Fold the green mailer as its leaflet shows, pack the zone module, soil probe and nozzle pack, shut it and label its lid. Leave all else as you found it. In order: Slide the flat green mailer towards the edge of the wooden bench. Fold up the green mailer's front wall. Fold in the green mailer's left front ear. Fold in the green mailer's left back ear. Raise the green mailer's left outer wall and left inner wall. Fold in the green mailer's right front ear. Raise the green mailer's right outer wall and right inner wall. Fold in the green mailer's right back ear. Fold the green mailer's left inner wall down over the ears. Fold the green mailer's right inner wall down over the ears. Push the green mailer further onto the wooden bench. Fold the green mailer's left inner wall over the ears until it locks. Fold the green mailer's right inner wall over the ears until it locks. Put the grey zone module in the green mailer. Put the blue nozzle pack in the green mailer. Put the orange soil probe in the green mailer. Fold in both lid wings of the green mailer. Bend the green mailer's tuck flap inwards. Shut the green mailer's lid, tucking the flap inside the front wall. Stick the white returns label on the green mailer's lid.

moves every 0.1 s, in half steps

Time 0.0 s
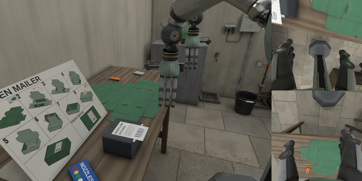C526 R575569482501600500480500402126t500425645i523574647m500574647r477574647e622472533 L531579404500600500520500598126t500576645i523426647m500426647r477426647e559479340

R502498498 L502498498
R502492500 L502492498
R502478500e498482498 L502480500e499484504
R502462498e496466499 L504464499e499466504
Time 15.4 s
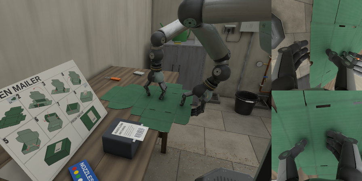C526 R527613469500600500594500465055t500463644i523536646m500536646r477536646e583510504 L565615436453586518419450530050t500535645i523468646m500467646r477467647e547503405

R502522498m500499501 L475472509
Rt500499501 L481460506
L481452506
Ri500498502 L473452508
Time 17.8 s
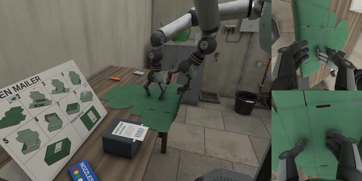C526 R526613469501600500593499464055t500463645i523536646m500536647r477535646e583510503 L546586439453586518419450530047t500535645i523467647m500470646r477470646e542476384

L503490493
L500500500
Ri500499501
Rr500501501
hold
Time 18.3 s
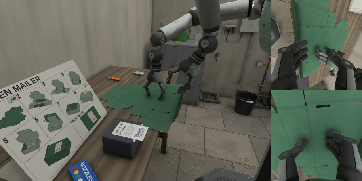C526 R526613469501600500593499464055t500463645i523536646m500536646r477535646e583510503 L547584438453586518419450530049t500535645i523467647m500468646r477467646e542474384

R502518498 L503502493503494495500
R502510498 L505506485509486486500
R503502497t500499500r500500501 L506510478514480479500
R507496496t500507499i500496499m500496499r500497499 L507510476515476476500
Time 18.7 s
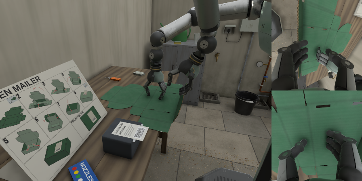C526 R526612469501600500594499465055t500462645i523535647m500535647r477535647e583510504 L547586435460590519412456520049t500535645i523467647m500468646r477467646e540476376

R522492497t500514498i500493499m500493499r500493499 L509508476516476478500
R542490497t500518496i500491498m500491498r500491498 L513508477516476478500
R554492497t500498500i500501500m500501500r500501500 L513508477516476478500
R556494496t500492502 L512508477516478478500
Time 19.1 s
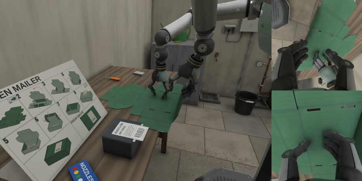C526 R534611468500600500594500465036t500475643i523528646m500528646r477528646e585509511 L549588430472593523404471498049t500535645i523467647m500468646r477467646e538480359

R551498497 L508510478514478479500
R528500498t500495501 L505506487507486486500
hold
hold
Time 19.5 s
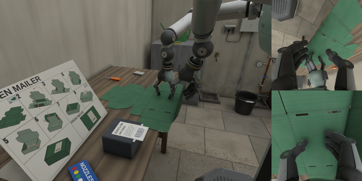C526 R540611467500600500594500465049t500466645i523533646m500533646r477533646e588509515 L550590427479594527403482486049t500535645i523467647m500468646r477467646e539483349

R527500500 L505502493507492492500
R549502498500502500500 L508506482511482483500
R536502496 L512510477512480481500
R514502497 L510510478514480481500
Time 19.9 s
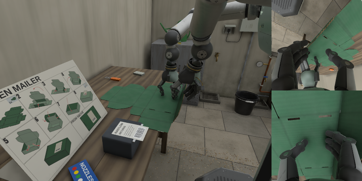C526 R546611467500600500593500464050t500465645i523533646m500533646r477533646e590510518 L552591424485594531403493475049t500535645i523467647m500468646r477467646e540487340

R504504499 L508510478516478480500
R502508502500500502500 L508510478516476478500
R504508501501500506500 L510510478514476479500
R506506501501500506500 L512510477516476478500
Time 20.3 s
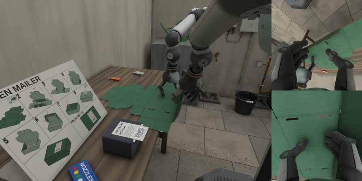C526 R547613467498600501593502464050t500465645i523533646m500533646r477533646e590511519 L553593419494592540410512459049t500535645i523467647m500468646r477467646e546493324

R506506501502500508500 L512510477516478478500
R506508499504500509500i500501501m500501501 L510510478515478476500
R504508501504500511500 L508510478515476476500
R504510501502500512500r500501501 L510512478516476478500
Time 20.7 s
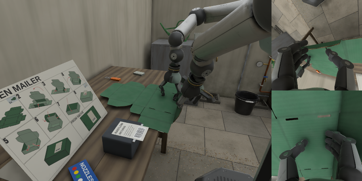C526 R547613467493600503593508464050t500465645i523532646m500532646r477533646e591511520 L555595415501587549420530448049t500535645i523467647m500468646r477467646e554499311

R504510501502500510500i500501501 L510512478516476478500e545528450
R504512501504500509500 L510510478514478479500e544528456
R504512501504500511500 L508510478514476479500e541518461
R504514501502500512500 L508510478516476478500
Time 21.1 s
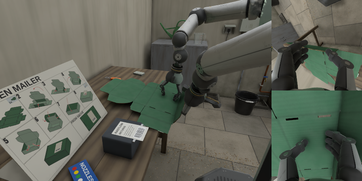C526 R547613466485599506592516464050t500465645i523533646m500533646r477533647e591511520 L557598409505581559437548439049t500535645i523467647m500468646r477467646e564504300

R504516501502500512500m500502501 L510512478516478478500
R504516501504500509500t500500501i500502501 L510510479514478479500
R502516502501500506500 L506506489509486486500
hold
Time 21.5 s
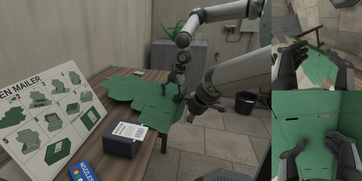C526 R548612466478597508591523465049t500465645i523532646m500532646r477532646e592511521 L558600405507573568457564436049t500535645i523467647m500468646r477467646e571505294

hold
R500516502m500503501
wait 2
Ri500503501
Rm500504501r500502500 L501498504
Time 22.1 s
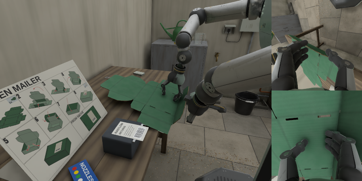C526 R548612466478597508591524465049t500465645i523532646m500532646r477532647e592511521 L558600405507572569458565436049t500535645i523467647m500468646r477467646e571505294

Ri500504502
hold
L500500502
Rm500504501
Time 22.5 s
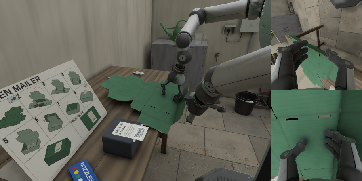C526 R548612466478597508591524465049t500465645i523532646m500532646r477534646e591511521 L558600405507572569458565436049t500535645i523467647m500468646r477467646e571505295

L496510511
Rr500500501 L485528528
L475530536
Rm500505501 L469514535
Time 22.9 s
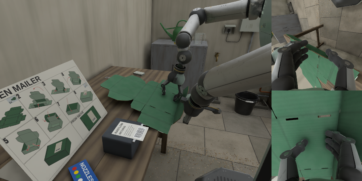C526 R548612466478597508591524465050t500465645i523532647m500533647r477534647e591511521 L555604410508572569458565436049t500535645i523467647m500468646r477467646e565508300

Rt500500499i500505502r500499500 L465490530
L465474530
Ri500505501 L467468536
L473468545e470488531
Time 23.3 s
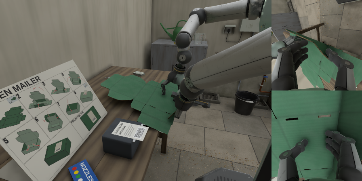C526 R548612466478597508591524465050t500465644i523532647m500533647r477534647e591511521 L549601415507572569458565436050t500535645i523467647m500468646r477467646e560507305

Rt500500501 L482472551e467486536
L494480557
L506488558t500498499
R502516502500500502500r500498500 L518498555
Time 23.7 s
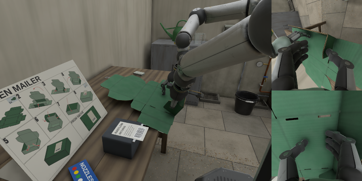C526 R548612466478597508591523465050t500465645i523533647m500533647r477534647e592511521 L546596428507572568458565436050t500536645i523467647m500468646r477467646e553506314

L524504548
Rm500503501 L529508539t500498500
Ri500506501 L524508526
Rt500500501
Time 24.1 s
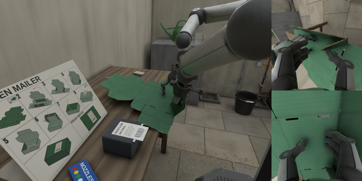C526 R548612466478597508591524465050t500465645i523533647m500533647r477534647e591511521 L551598436507572568458565436049t500534645i523467647m500468646r477467646e549509320

L499490496
L492472483
Rr500497500 L489458476
L488456474e515466472
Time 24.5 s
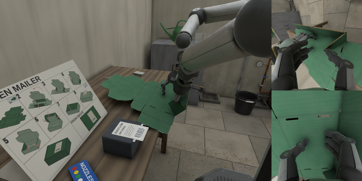C526 R548612466477597508591524465050t500465645i523533647m500533647r477534647e591511521 L550592433507572569458565436048t500534645i523467647m500468646r477467646e551506316

L484452475t500501500e517468472
L482448473e520470469
R500516502 L462464475
Ri500507501 L427492483
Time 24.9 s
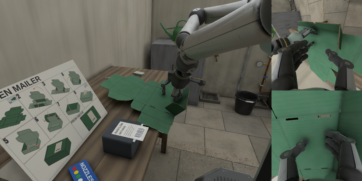C526 R548612466477597508591524465050t500465645i523533647m500533647r477533647e591512521 L544583427507572569458565436049t500534645i523467647m500468646r477467646e555500310

L402514490
L392520492
L394520492
L394520490e472500543
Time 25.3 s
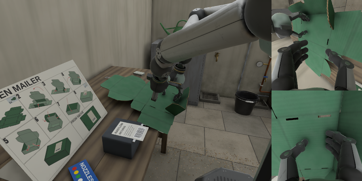C526 R548612466478597508591524465050t500466645i523533646m500533647r477533647e591512521 L522586425508572569458565436049t500534645i523467647m500468646r477467646e551501315

Rt500499500 L400522493
L409526495
L427536495
L451542500
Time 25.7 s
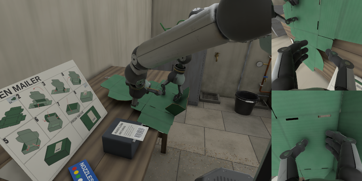C526 R548612466478597508591524465050t500466645i523534646m500533647r477533647e591511521 L502592423508572569458565437049t500534645i523467647m500468646r477467646e545503325

Rt500499500i500505502 L472554502
L482558504
L491546504
hold
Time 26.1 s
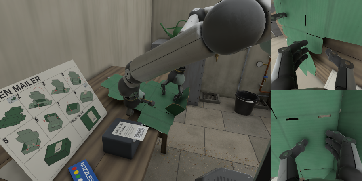C526 R548612466478597509591524465050t500465645i523534647m500533647r477532647e591511521 L497604424508572569458565437049t500534645i523467647m500468646r477467646e543510332

Ri500505501m500502500r500498499 L500502502
hold
Rr500499500
Ri500504501r500502500 L504500511
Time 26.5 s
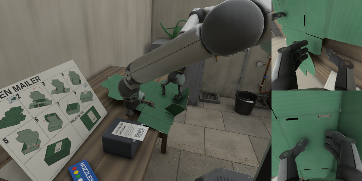C526 R548612466478597509591524465051t500465645i523534646m500533646r477531646e591511521 L497604424507572569458565436049t500534645i523467647m500468646r477467646e543510332

Rm500502501r500502501 L512500528
L518494539500500502500
Rr500503500 L520482537e494490509
Ri500504502r500503501 L520468526
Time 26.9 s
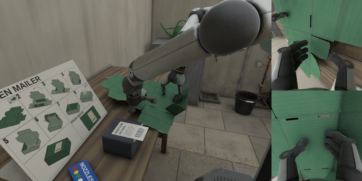C526 R548612466478597509591524465051t500465645i523534646m500533646r477531646e591511521 L500603430507572569458564436050t500535645i523467647m500468646r477467646e543509334

L519454523
L521452522
L523452530
Rt500499501i500503501m500501501r500502500 L522460538t500499500
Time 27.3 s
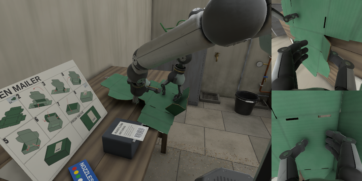C526 R548612466477597509590524465050t500466644i523534647m500534647r477533647e591511521 L505593436507572569457565437051t500536645i523467647m500468646r477467646e543505332

L524472544
L523486550t500498500
Rr500502500 L522496555t500497500e487502535
Ri500503501r500501500 L517508550e489502537
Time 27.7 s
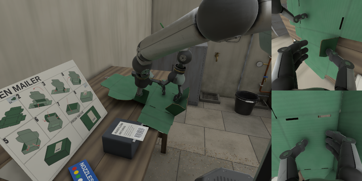C526 R548612466477597509590524465050t500465645i523534647m500533647r477534647e591511521 L509589446507572569457564436050t500536645i523467647m500468646r477467646e541504337

Rt500499501r500499500 L513516542
L508514529
Ri500503501 L503508514t500498500
Ri500503501m500501500 L500494498
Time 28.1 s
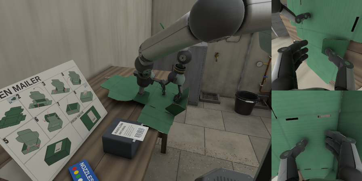C526 R548612466478597509591524465050t500465645i523533647m500533647r477534647e591511521 L511592452507572569457564436049t500534645i523467647m500468646r477467646e540505342

L500476482
L498464472
Rr500498500 L498462470
L497462468t500501500
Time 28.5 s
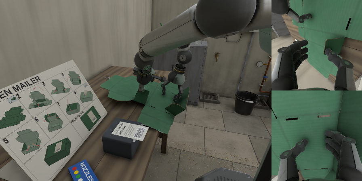C526 R548612466478597509591524465050t500465645i523533646m500533646r477534646e591511521 L511585447506572569457564437048t500533645i523467647m500468646r477467646e541502336

L496462462
Rm500502501 L503478448
Rt500500499 L523510428t500501500
L537532414
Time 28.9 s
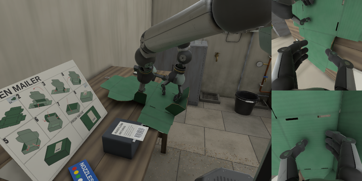C526 R548612466478597508591524465050t500465645i523533646m500533646r477534646e591511521 L512582435507572569457564436048t500534645i523467647m500468646r477467646e546499325

Rr500498500 L540540410e539506432
L540542410
Rt500500501 L539538414
L539540412
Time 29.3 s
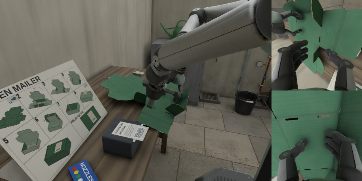C526 R548613466478597509591524465051t500465644i523533646m500533647r477534646e591511521 L521590414506572569457564437049t500534645i523467647m500468646r477467646e555501309

L539540412
Rt500501501r500497500 L537542414
L532546420
L523552436
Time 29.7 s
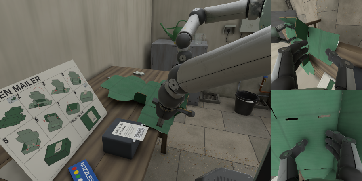C526 R548612466478597509591524465050t500465645i523533647m500533647r477533647e591511521 L528600395507572569457565437049t500534645i523467647m500468646r477467646e566504298

L511558457
Rt500501500m500503501 L499560478e483514516
L493560495
L491544504
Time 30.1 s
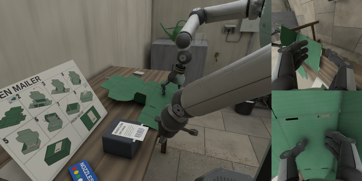C526 R548612466478597509591524465050t500465645i523533647m500533647r477532647e591511521 L529613389507572569457565437049t500534645i523467647m500468646r477467646e565507300

L497520503
Rr500499500
hold
hold
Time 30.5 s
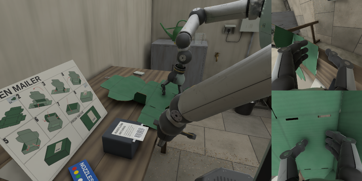C526 R548612466478597509591524465050t500465645i523533647m500533647r477532647e591511521 L528616389507572569457565437049t500534645i523467647m500468646r477467646e564508301

L509498523
L517496543
L518482545
L516462537500500502500
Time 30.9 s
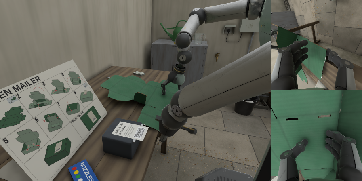C526 R548612466478597509591524465050t500465645i523533647m500533647r477532646e591511521 L531615395507572569458565437049t500534645i523467647m500468646r477467646e562509303

L513440530
Rr500500501 L512422526
Rm500502501 L514416530
L520422535
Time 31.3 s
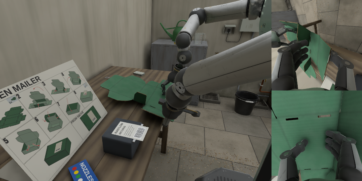C526 R548612466478597509591524465050t500465645i523533647m500533647r477532647e591511521 L534599402506572569457564437050t500535645i523467647m500468646r477467646e566504299

L524428544e500476498
Ri500502501 L530434553
L536446562
L537456568
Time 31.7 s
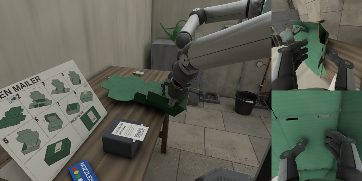C526 R548612466478597508591524465050t500465645i523533647m500533647r477532647e592512521 L540585412506572569457564436050t500536645i523467647m500468646r477467646e564500300

Rr500501500 L536468574t500498499
L534480575
L528492566e457494548
L522498555t500498500e464500544
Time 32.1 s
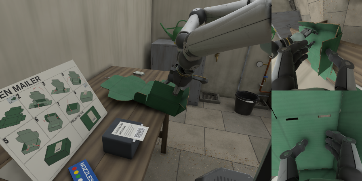C526 R548612466478597508591524465050t500465645i523534647m500533647r477533647e591511521 L548580428506572569457564436050t500535645i523467647m500468646r477467646e556499309

L517502550t500498500e469504539
L514504538
L499492496
Rr500501500 L488480452t500497500
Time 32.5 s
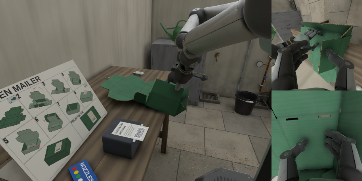C526 R548612466478597508591524465050t500466645i523534647m500533647r477533647e591511521 L550580433506572569457564436050t500535645i523467647m500468646r477467646e552500313

Ri500501501 L481474430
Rr500501500 L483472430
L484472436t500499500
L486474444
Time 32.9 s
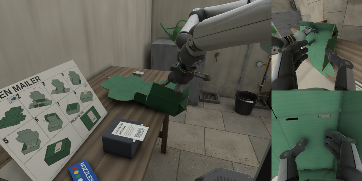C526 R548612466478597509591524465050t500465645i523533647m500533647r477533646e591511521 L546574418506572569457564437048t500533645i523467647m500468646r477467646e564498300

Rt500500499 L491482467t500501500
hold
Rm500502500
Rt500501500i500501501 Lt500501500
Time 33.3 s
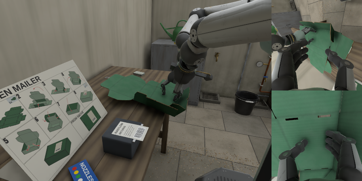C526 R548612466478597509591524465051t500465644i523533647m500533647r477533647e591511521 L545572413506572569457564437048t500534645i523467647m500468646r477467646e568497297

Rt500501501
R501514504497500497500 L497500507498504502500
R499512504493500485500 L492504520493516508500
R495508507491500475500t500501501 L486506532488526511500e445480550
